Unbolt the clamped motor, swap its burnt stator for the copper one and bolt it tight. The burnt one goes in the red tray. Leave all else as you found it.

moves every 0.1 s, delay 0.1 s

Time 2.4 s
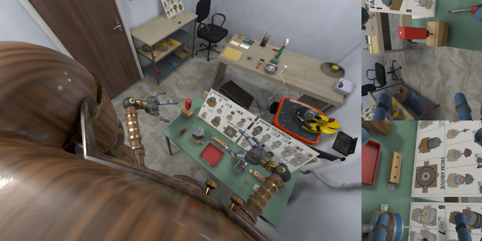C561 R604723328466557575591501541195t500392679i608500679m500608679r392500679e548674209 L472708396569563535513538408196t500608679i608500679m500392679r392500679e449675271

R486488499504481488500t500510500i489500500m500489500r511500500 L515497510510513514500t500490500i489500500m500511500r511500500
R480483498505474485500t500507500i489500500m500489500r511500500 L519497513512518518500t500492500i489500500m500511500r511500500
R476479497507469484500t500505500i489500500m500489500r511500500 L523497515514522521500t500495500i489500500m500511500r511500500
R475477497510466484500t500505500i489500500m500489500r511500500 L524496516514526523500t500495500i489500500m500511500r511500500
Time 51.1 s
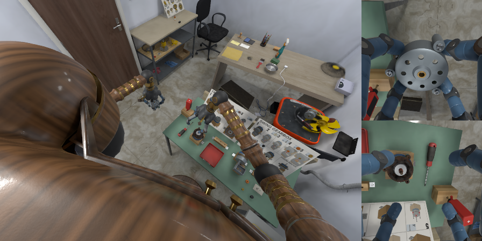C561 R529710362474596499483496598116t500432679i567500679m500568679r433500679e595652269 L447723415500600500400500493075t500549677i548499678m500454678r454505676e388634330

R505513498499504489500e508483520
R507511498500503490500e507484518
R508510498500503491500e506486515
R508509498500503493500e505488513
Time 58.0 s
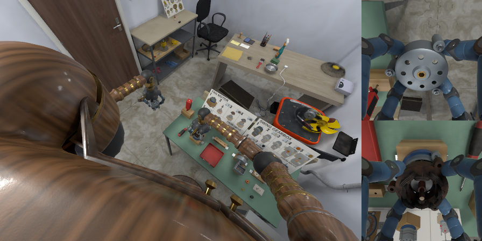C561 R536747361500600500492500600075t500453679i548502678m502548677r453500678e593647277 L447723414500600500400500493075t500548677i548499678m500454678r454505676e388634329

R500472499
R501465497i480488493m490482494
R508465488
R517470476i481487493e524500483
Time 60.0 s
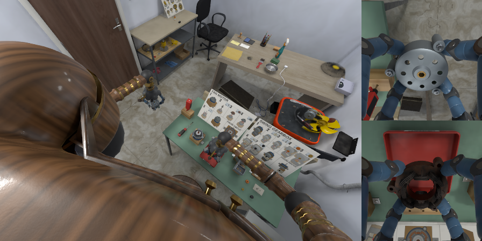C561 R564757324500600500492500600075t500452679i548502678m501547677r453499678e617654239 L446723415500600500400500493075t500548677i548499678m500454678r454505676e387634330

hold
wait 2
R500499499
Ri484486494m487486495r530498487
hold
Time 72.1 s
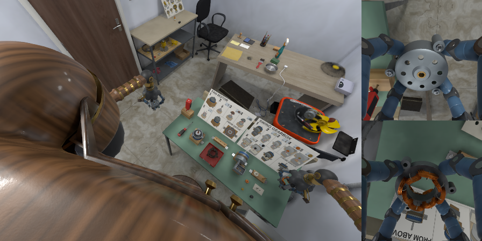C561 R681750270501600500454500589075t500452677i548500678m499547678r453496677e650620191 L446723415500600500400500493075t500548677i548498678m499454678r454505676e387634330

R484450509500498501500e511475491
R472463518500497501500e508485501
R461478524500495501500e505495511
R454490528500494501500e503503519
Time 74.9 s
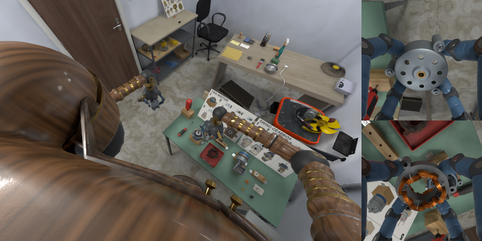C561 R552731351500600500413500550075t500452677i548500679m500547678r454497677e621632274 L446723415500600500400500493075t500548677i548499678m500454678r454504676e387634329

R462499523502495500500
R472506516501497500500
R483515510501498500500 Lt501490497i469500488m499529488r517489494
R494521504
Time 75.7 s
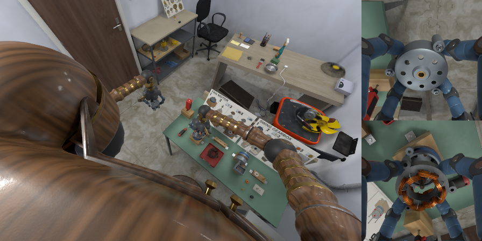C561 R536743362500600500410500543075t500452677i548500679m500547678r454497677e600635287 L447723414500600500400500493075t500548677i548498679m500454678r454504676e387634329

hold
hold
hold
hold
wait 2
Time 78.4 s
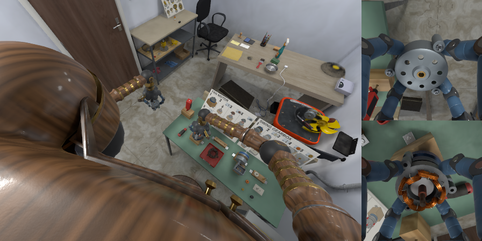C561 R536752361499600500409499540075t500452677i548500678m500547678r454497677e596638286 L446723414500600500400500493075t500548677i548498678m500454678r454504676e388634329

R500502498
R501502498
R501502498
Rt500514496
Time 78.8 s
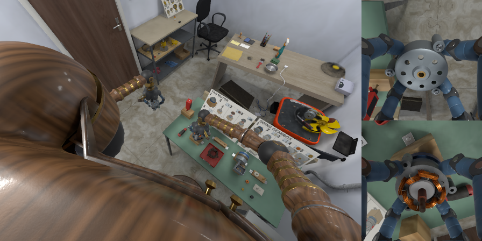C561 R536754361499600500409499541075t500453677i548501678m500547678r454497677e595638286 L447723414500600500400500493075t500548677i548498678m500454678r454504676e388634329

R500497498
R501497499
R501498499
hold
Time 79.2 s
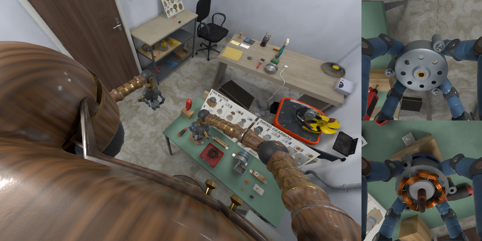C561 R536754361499600500409499540075t500452678i548501678m499547678r453497677e595638286 L447723414500600500400500493075t500548677i548498678m500454678r454504676e388634329

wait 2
R500500498t500513495i472501489m500473489r520504493
Rt500506498i487500496m500488496r509503497
Rt500499500i500500501m500500501r500500501
Rt500499500i501500500m500501500r499500500
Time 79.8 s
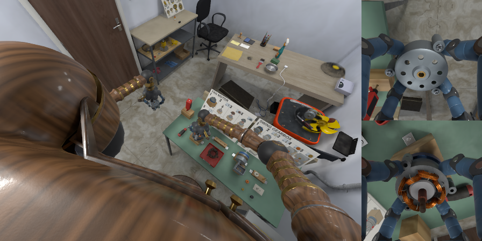C561 R536754362499600500409499540078t500451678i549501679m499549679r452496677e595638287 L447723415500600500400500493075t500548677i548498678m500454678r454504676e388634329

Rt500498500i501500500m500501500r499500500 Lt501490497m498530488r517490494
Rt500498500i501500499m500502499r498501499
Rt500496500i503500500m500503500r496501500
Rt500488501i511500500m500512500r488503501
Rt500487501m501510500r485504502
Rt500491501i507499500r486505502
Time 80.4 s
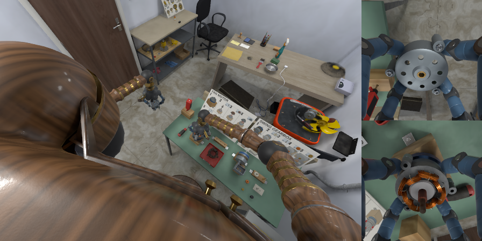C561 R536755361499600500409499540088t500445678i554501679m499553679r447496677e595639286 L447723414500600500400500493075t500548677i548498678m499454678r454505676e388634329

R501498499t500499500r495503501
R501492499t500497500i506499500m500506500r496501500
R501484499t500495500i507500500m500507500r497499500
R501473498r497499500
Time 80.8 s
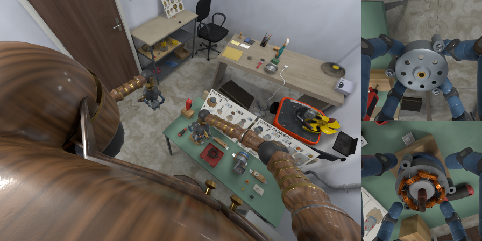C561 R536753362499600501409499541105t500437679i562500679m500561679r435501679e596638286 L447723415500600500400500493075t500548677i548498678m499454678r454505676e388634329

R501463498
R506457494501503503500m500502500e525489496 Lt501490497i468501487m500530487
R512455488502507506500e537492483
R520464482503510510500e545495471 L504498496
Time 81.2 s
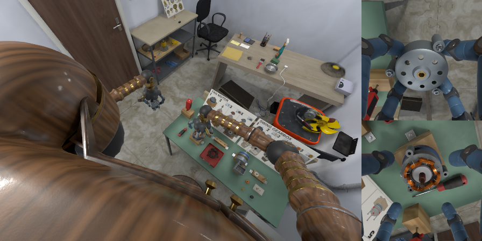C561 R537739361497600502409497542115t500432679i567500679m500567679r433500679e605635284 L447723414500600500400500493075t500548677i548498678m499454678r454505676e388634329

R525477478504513513500e548493465 L509498493
R527485475505514514500e549489462 L513499491
R528487473504515516500e548486458 L518500488
R530487472503515518500e547483454 L524501485
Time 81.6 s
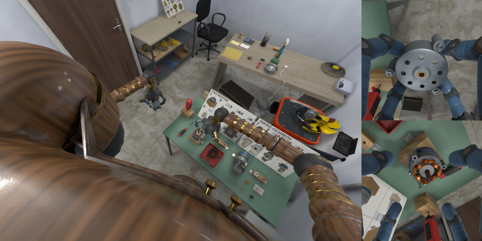C561 R546727353482598511420479557116t500432679i567500679m500568679r433500679e626632269 L450723413500600500400500493075t500549677i548498678m499454678r454505676e388635329

R531487472502515518500e543480453 L528502483
R530487473502515518500e535486449 L531502481
R529487474501514519500e525496441 L532502480
R529488472500514520500e517503436 L533501478
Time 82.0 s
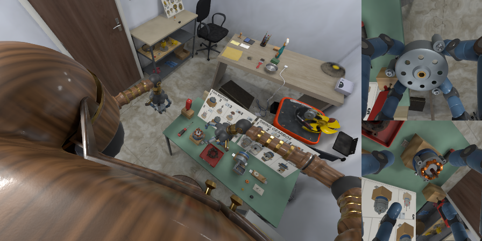C561 R558721342462590522444458571116t500432679i567500679m500568679r433500679e644625247 L461725406500600500400500493075t500549677i548498678m499454678r454505676e391639329

R531487471500514521500 L535501478
R531487471499513521500 L538502477
R531488473498512521500 L540501475
R527489476498510519500 L543501474
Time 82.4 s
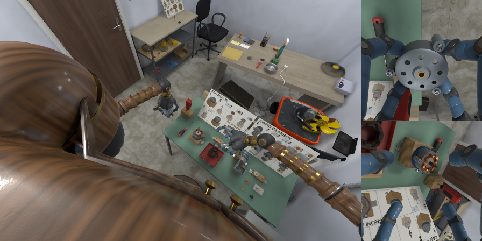C561 R570715331443575533474446580116t500432679i567500679m500568679r433500679e649626218 L476726398500600500400500493075t500549677i548498678m499454678r454505676e397644329

R519492483499507514500 L544501474500501500500
R511495489499504509500 L544501473
R505497495499502505500 L543500474
L543500474499501499500
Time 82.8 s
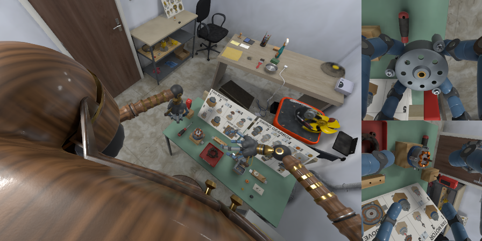C561 R578711324432562539496444583116t500432679i567500679m500568679r433500679e645631201 L495726387499600500400499494075t500549677i548498678m499454678r454505676e407649331

L543499474
L543499474
L543499473
L542499473
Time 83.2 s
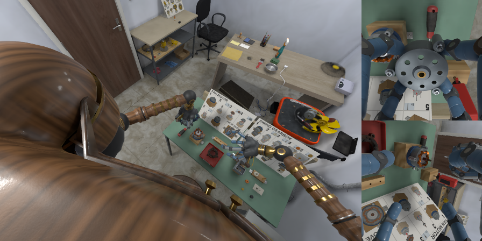C561 R578711323431561539497445583116t500432679i567500679m500568679r433500679e645631200 L515727375500600499400500494075t500549677i548498678m499454678r454505676e420654332

L539500475500501499500
L533503479
L523511485
L512518492e512502500
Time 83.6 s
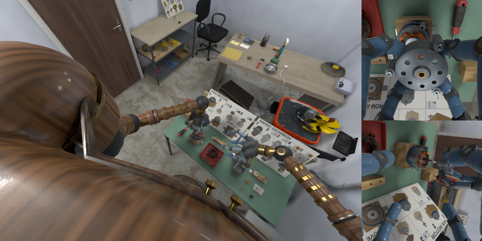C561 R578711324431561539497445583116t500432679i567500679m500568679r433500679e644631200 L532727365500600499400500495075t500549677i548498678m499454678r454505676e432657332

L504522496t501490497i469502487r517489494
L499522499
L498519499
L498513500
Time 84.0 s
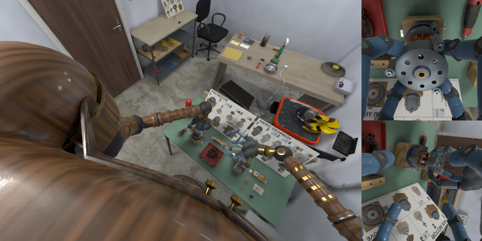C561 R578711323431561539497445583116t500432679i567500679m500568679r433500679e644631200 L535737363500600499400500495075t500549677i548499678m499454678r454505676e436659331

L499506500
hold
hold
hold
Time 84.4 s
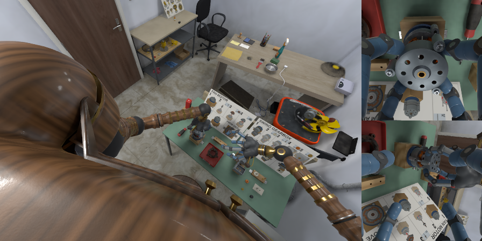C561 R578711323431561539497444583116t500432679i567500679m500568679r433500679e644631200 L535741363501600499400501495075t500549677i548499678m499454678r454505676e436659330

hold
hold
R497500500 L497499500
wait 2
R498499499
hold
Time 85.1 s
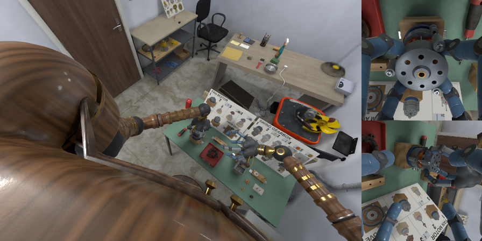C561 R578711324431561539497445583116t500432679i567500679m500568679r433500679e644631200 L535741363501600499400501495075t500549677i548499678m499454678r454505676e436659330

hold
L498501499501500501500
L498503500
L499504499
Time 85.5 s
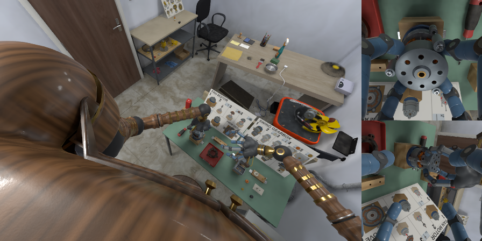C561 R578711324431561539497444583116t500432679i567500679m500568679r433500679e644631200 L535741363500600500400500495075t500549677i548499678m499454678r454505676e436659330

L499505499
L499505499
L499504499
L499504499
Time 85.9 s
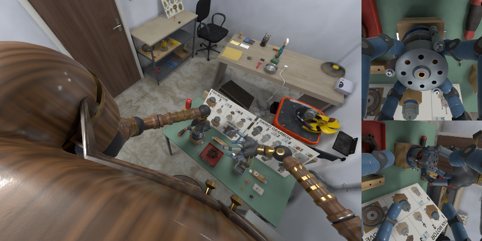C561 R578711324431561539497445583116t500432679i567500679m500568679r433500679e644631200 L535744363500600500400500495075t500549677i548499678m499454678r454505676e437660330

L499504499
L499504500
L499504500
L499504499
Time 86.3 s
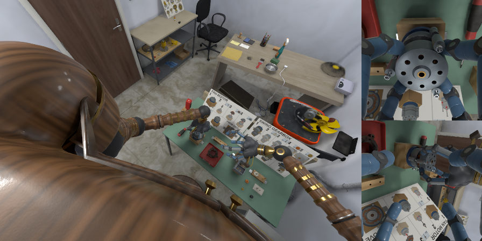C561 R578711324431561539497444583116t500432679i567500679m500568679r433500679e644631200 L535746363500600500400500495075t500549677i548499678m499454678r454505676e437660329

L498504499
L498504500
L498504500
L499504500t501490497i470501488
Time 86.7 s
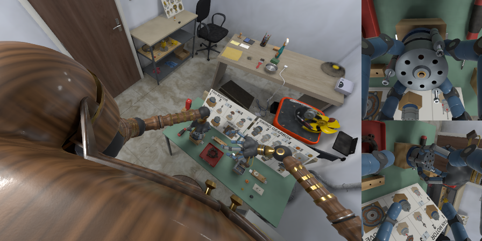C561 R578711324431561539497444583116t500432679i567500679m500568679r433500679e644631200 L535748363500600500400500495075t500549677i548499678m500454678r454505676e438660329

L499504500
hold
L499499500
hold
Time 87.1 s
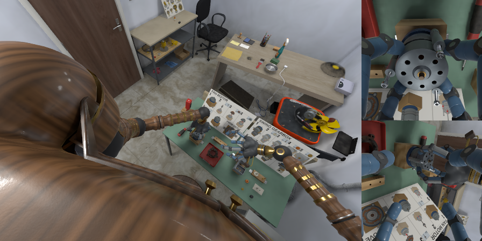C561 R578711324431561539497444583116t500432679i567500679m500568679r433500679e644631200 L535749363500600500400500495075t500549677i548499678m500454678r454505676e438660329

hold
hold
hold
hold
hold
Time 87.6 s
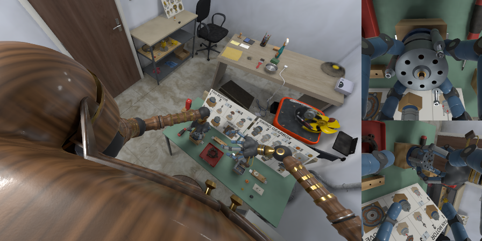C561 R578711324431561539497444583116t500432679i567500679m500568679r433500679e644631200 L535749363500600500400500495075t500549677i548499678m500454678r454505676e438660329

L498499500500498500500
L498499500500497500500
L498499500501497500500
hold
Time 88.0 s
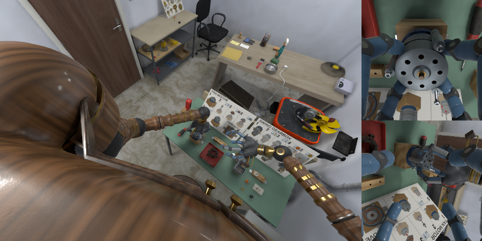C561 R578711324431561539497444583116t500432679i567500679m500568679r433500679e644631200 L535749363500600499400500493075t500549677i548499678m500454678r454505676e438661328

L499499500500500500500
L499500500500503500500
L499500500500505499500
L498499499500505499500
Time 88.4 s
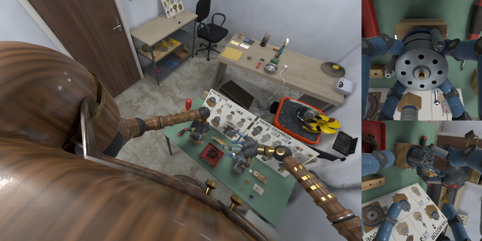C561 R578711324431561539497444583116t500432679i567500679m500568679r433500679e644631200 L535749363500600500400500495075t500549677i548499678m500454678r454505676e438660329

L498499499501503500500
Lt501490497i468501487m499528489
L498499500500498500500
L498500500500496500500
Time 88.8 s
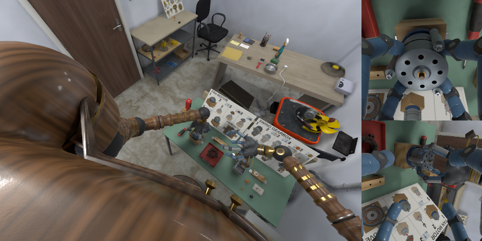C561 R577711324431561539497444583116t500432679i567500679m500568679r433500679e644631200 L535749363500600500400500498075t500549677i548498678m499454678r454505676e438660329

Lt501490497m500530488
L499499500
Lt501490497i469501488m500529488
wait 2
Lt501495498i484500495m500515495r509496497
Lt500501500i499500500m500501500r501500500
L498500499i501500500m500499500r499500500
Lt500501500i501500500m500499500r498499500
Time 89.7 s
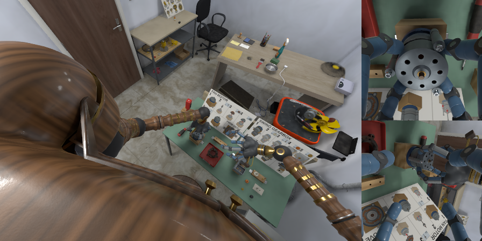C561 R578711324431561539497444583116t500432679i567500679m500568679r433500679e644631200 L535749363500600500400500495078t500550677i550499679m500453678r453506677e438660329

Lt500502500i501500500m500499500r498499500
L499500499t500503500i502500500m500498500r497499500
Lt500511501i510501500m500488500r489497501
Lt500513501m500487500r486495502
Lt500507501i507501500m500491500r490495502
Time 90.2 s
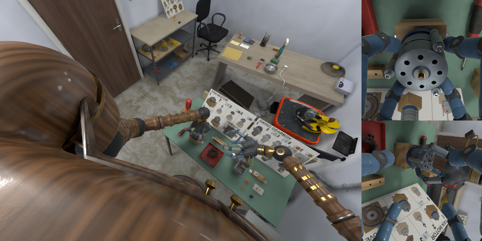C561 R578711324431561539497444583116t500432679i567500679m500568679r433500679e644631200 L535750363500600500400500495093t500558678i556499679m500445678r446504677e438660329

Lt500500501r496497501
L499495500
L499487500i500501500
L498476500t500496500i494501500m500505500r505500500
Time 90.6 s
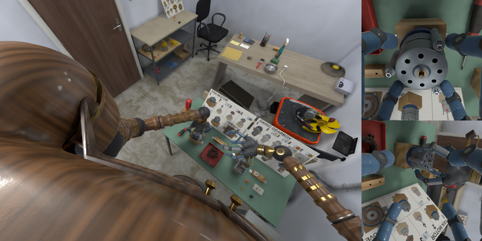C561 R578711324431561539497444583116t500432679i567500679m500568679r433500679e644631200 L535748363500600500400500495102t500561679i561499679m500439678r439500679e438660329

L498466499t500490500i489500500m500510500r511500500
L498458499t500488500i488500500m500511500r512500500
L498453501t500487500i488500500m500511500r512500500
L495456511499504500500t500488500i488500500m500511500r512500500
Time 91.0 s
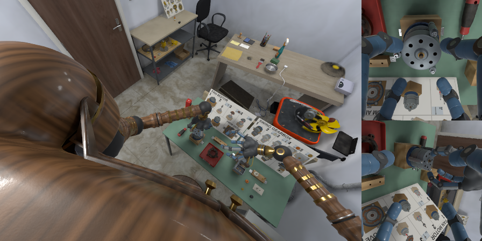C561 R578711324431561539497444583116t500432679i567500679m500568679r433500679e644631200 L535732363500600500400500495081t500550679i550500679m500449678r450500679e435659331

L491465525499509500500t500494500i495500500m500510500r505500500
L487478537500513500500t500496500i495500500m500504500r505500500
L485490545500516500500i498500500m500499500r501500500e493475533
L484498548500517500500t500494498i492500497m500505498r507500498e494474532
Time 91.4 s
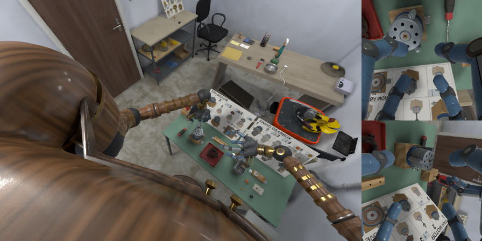C561 R578711324431561539497444583116t500432679i567500679m500568679r433500679e644631200 L531719376500600500401500510063t500541679i541500679m500458678r458500679e432653340

L483500549500517500500t500499500i499500500m500502500r502500500
L483500548500517499500t500501500
L483499547500517499500m500500501
L484499547501517500500
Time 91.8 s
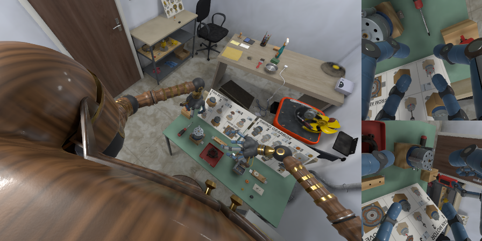C561 R578711323431561539497445583116t500432679i567500679m500568679r433500679e644631200 L524720397500600500407500536060t500539679i539500679m500460678r461500679e430642351

L484500547501517500500
L485500544501515499500
L486499540501513499500
L489499530501511500500
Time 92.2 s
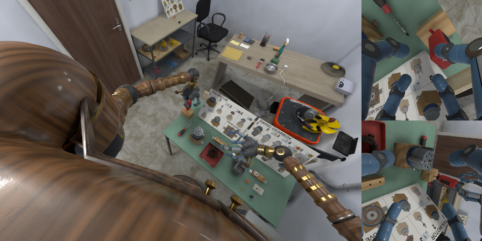C561 R578711323431561539497445583116t500432679i567500679m500568679r433500679e644631200 L518720417500600500418500558060t500540679i540500679m500460679r460500679e431633360

L492499520501508500500
L496499511501504499500
hold
hold
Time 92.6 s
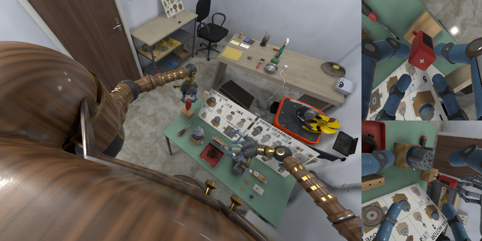C561 R577711323431561539497445583116t500432679i567500679m500568679r433500679e644631199 L515720425501600500425501566060t500540679i540500679m500460679r460500679e433629363

hold
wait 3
L500499499
hold
hold
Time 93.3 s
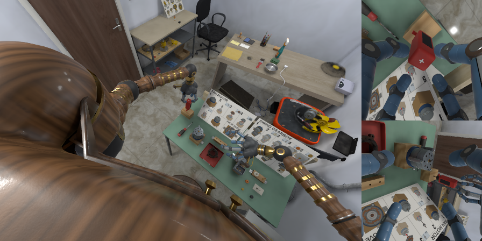C561 R578711323431561539497445583116t500432679i567500679m500568679r433500679e644631199 L516720425501600500425500566060t500540679i540500679m500460679r460500679e433629363

hold
L500502499500498500500
L501505499500495501500
L503509498500491501500e511501501
L503512498500489500500
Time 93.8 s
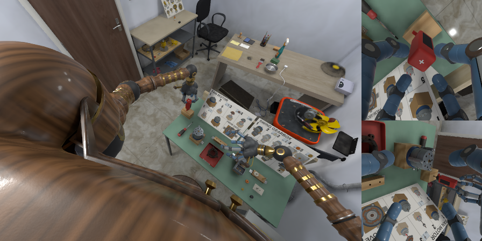C561 R578711323431561539497445583116t500432679i567500679m500568679r433500679e644631200 L516722426500600500421500561060t500540679i540500679m500460679r460500679e434629363

L502518499500492500500
L501524499500496500500
L500527498501498500500
L499526499501499500500
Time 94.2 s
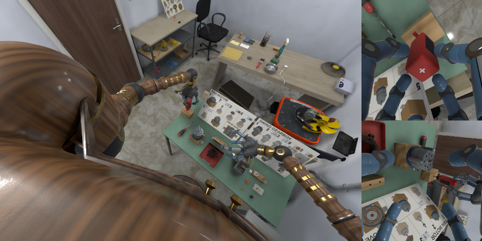C561 R577711323431561539497445583116t500432679i567500679m500568679r433500679e644631200 L517731425500600499415500553060t500540679i540500679m500460679r460500679e438632362

L499521499
L499515499
L499507499
L499501499
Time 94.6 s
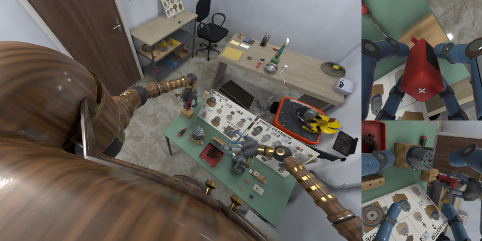C561 R577711323431561539497445583116t500432679i567500679m500568679r433500679e644631199 L517740425499600500415500552060t500540679i540500679m500460679r460500679e442635360

L499499499
Lt500497500i497500500m500502500r502500500
Lt500495500i495500500m500504500r505500500
Li495500500m500504500
Lt500495500i494500500m500504500r505500500
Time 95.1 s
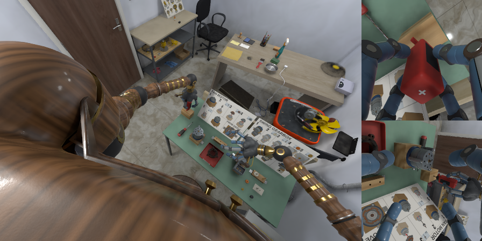C561 R578711323431561539497445583116t500432679i567500679m500568679r433500679e644631200 L517740425500600500415500552054t500536679i536500679m500463679r463500679e443635360

Lt500495500i494500500m500504500r505500500
Lt500495500i494500500m500504500r505500500
Lt500498500i494500500m500504500r505500500
Lt500501500i499500499m500504500r505500500
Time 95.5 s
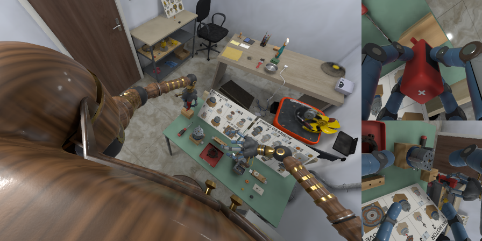C561 R577711323431561539497445583116t500432679i567500679m500568679r433500679e644631199 L517740425499600500415500552044t500531679i531500680m500467679r469500679e442635360

Lm500504500r505500500
Lm500505500r501500500
Lm500505500
Lm500505500r499500500
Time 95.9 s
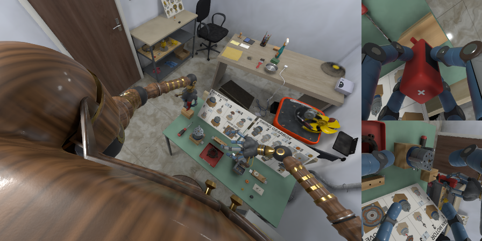C561 R577711323431561539497445583116t500432679i567500679m500568679r433500679e644631200 L517740426500600500415500552041t500533679i531500679m500472679r472500679e442635360

Lt500493497i491500496m500508496r510499496
Lt500481491i474500487m500524486r527499486
Lt500471484i461500475m500537474r540499473
Lt500470482i458500471m500541470r543500470
Lr542500470
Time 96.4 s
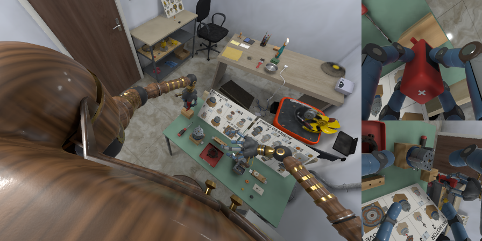C561 R577711323431561539497445583116t500432679i567500679m500568679r433500679e644631199 L517740425499600500415500552035t500529678i529500678m500475678r474500678e442635360

Li459500472m500540471
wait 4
L499497499
hold
hold
hold
L500489498
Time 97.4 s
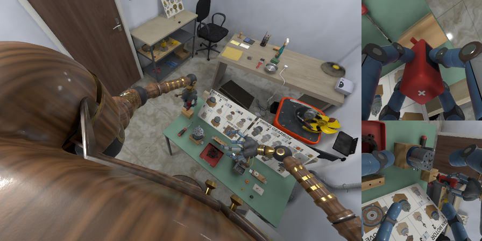C561 R577711323431561539497445583116t500432679i567500679m500568679r433500679e644631199 L517740425500600500415500552035t500529678i529500678m500475678r474500678e442635360

L500479498e496492506
L499470499e493489508
L499465499e493489508
L500462499e493489508
